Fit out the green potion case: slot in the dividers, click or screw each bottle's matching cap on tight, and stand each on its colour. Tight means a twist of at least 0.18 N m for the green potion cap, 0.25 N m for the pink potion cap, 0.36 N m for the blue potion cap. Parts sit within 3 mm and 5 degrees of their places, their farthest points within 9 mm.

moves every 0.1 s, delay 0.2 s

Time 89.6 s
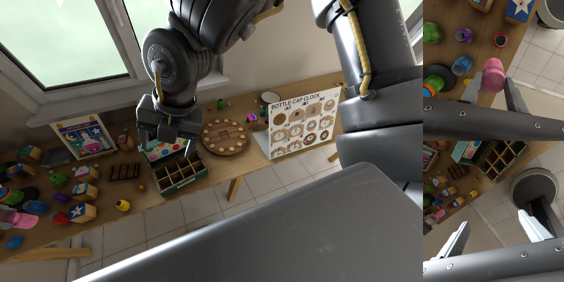C556 R473580297465594493594534491086e544504340 L335640267499600501547501412039e344546212 E480554

R495560513472527524495e566615515 L562492518500472499500
R496557513472524522500e571606497 L559494517500464500500
R497552514473521521500e569599480 L555495516500461500500
R497552514471519521500e564599465 L554496516500458499500
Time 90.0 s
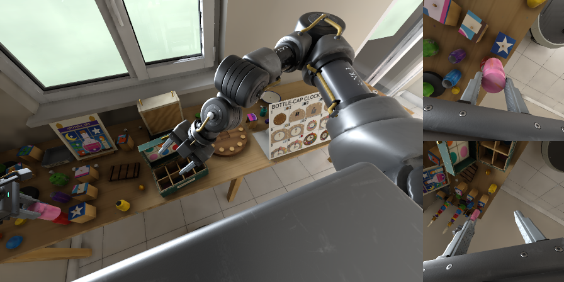C556 R470604301432572484565549442074e564546353 L359636274500600500566500425039e345543220 E480554

R497555515468517521500 L557495518500455499500
R498554516468514521500 L560495519500453499500
R499548515471510519500 L562496520500452500500e523489558
R500537511477507516500 L562496520500450500500e530484561
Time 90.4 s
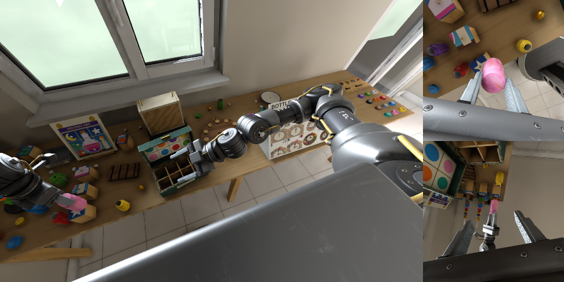C556 R468625306412543481534530411074e588584343 L381634281500600500596500473039e348542237 E480554

R500526507484504511500 L561496519500450500500e537487561
R500515504491502506500 L561496519500451499500e538494555
R500506502496501503500 L561496519500452499500e542496552
L561496520500451500500e547499551
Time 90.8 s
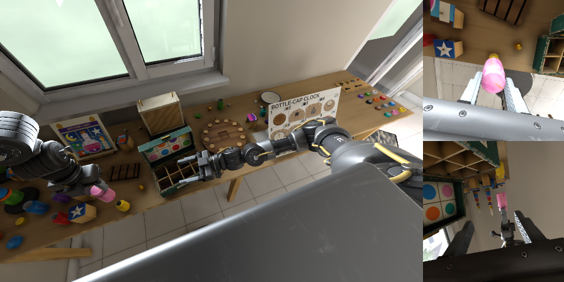C556 R468641311403517480521503402074e593603330 L406632290500600500592501539039e359538261 E480554

R500500499 L561497521500451500500e549500547
L560498521500451500500e552497542
L558499521500453500500e556491537
R500500500 L552500519500458500500e552494530
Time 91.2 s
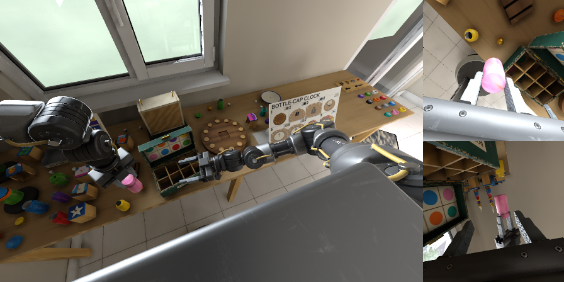C556 R468642311403514481520500402074e593604329 L430630298500600500548500588039e378536282 E480554

L544502518501464500500e541500522
L532503514501472499500
L521503510500481499500
L511501506500489500500
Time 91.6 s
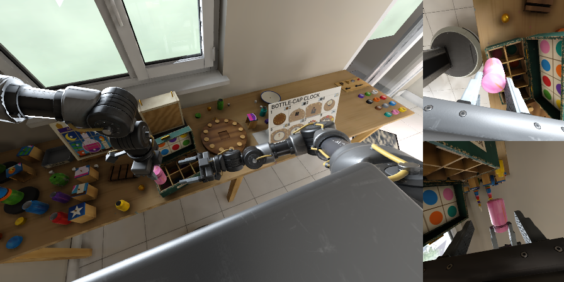C556 R468642311403514481520500402074e592604329 L451631307500600499491501600039e398535295 E480554

hold
L501500500
hold
hold
